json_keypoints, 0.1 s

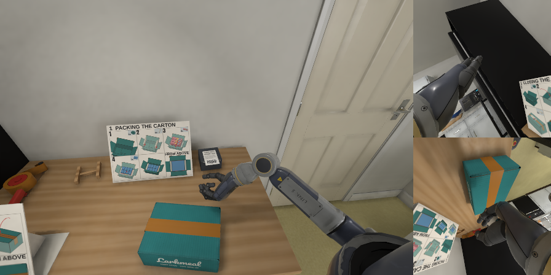R 513 -168 237, 80 56 -23, -49 38 -78, 18, tips 15 30 124, 24 63 126, 6 63 125, -10 40 66, -21 39 60. L 331 561 385, 61 61 -50, -35 -35 -87, 29, tips 55 -104 74, 27 -143 97, 5 -153 102, -18 -145 97, -40 -123 85. Base. Head -20 36. Camera 115 -30 736, 76 -28 -58, -34 -94 0
{"right": {"points": [417.1, -234.9, 264.4, 522.3, -175.4, 252.0, 503.7, -160.8, 222.2], "thumb": [15.1, 30.3, 124.0], "index": [23.6, 63.5, 125.8], "middle": [6.2, 63.2, 125.4], "ring": [-9.7, 40.2, 65.9], "little": [-21.5, 38.8, 59.7]}, "left": {"points": [257.9, 487.8, 445.0, 322.8, 552.6, 363.8, 340.1, 569.8, 406.1], "thumb": [55.2, -104.3, 74.0], "index": [27.0, -143.2, 96.5], "middle": [4.6, -153.2, 101.6], "ring": [-18.0, -144.9, 97.2], "little": [-39.9, -122.7, 85.3]}, "base": [0.0, 0.0, 0.000], "head": [-0.350, 0.621]}

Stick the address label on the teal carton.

{"right": {"points": [423.3, -218.4, 271.1, 535.8, -173.4, 262.9, 518.3, -150.7, 237.3], "thumb": [15.2, 30.1, 124.0], "index": [23.6, 63.4, 125.8], "middle": [6.5, 63.4, 125.3], "ring": [-9.8, 40.2, 65.7], "little": [-21.8, 38.8, 59.7]}, "left": {"points": [257.8, 487.6, 445.2, 322.7, 552.4, 364.2, 339.9, 569.6, 406.2], "index": [27.1, -143.5, 96.2], "ring": [-18.1, -144.8, 97.1]}, "base": [0.0, 0.2, 0.000], "head": [-0.348, 0.620]}
